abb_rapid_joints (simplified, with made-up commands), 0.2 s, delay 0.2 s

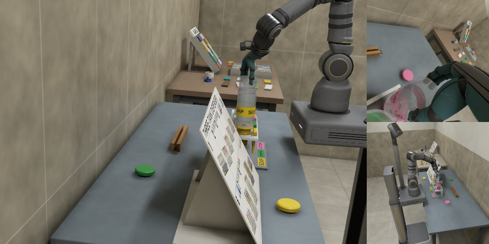R joints 4 -1 35 122 -35 74 121, 366 66 241, 0 2 -100, 25 -97 -2, 50, tips 13 8 105, 20 70 105, 5 70 105. Torso joints 579. Base. Camera 531 1601 539, 3 -96 -29, -100 -5 6
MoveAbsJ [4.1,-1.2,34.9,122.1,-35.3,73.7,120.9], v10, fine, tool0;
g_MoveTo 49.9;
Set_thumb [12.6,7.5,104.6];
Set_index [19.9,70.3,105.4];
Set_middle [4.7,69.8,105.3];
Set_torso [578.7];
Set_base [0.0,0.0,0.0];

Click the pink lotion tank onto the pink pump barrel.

MoveAbsJ [4.0,-0.8,35.0,123.1,-35.7,72.8,122.0], v30, fine, tool0;
g_MoveTo 34.9;
Set_thumb [15.4,41.7,96.6];
Set_index [18.1,52.7,103.3];
Set_middle [4.6,52.3,101.1];
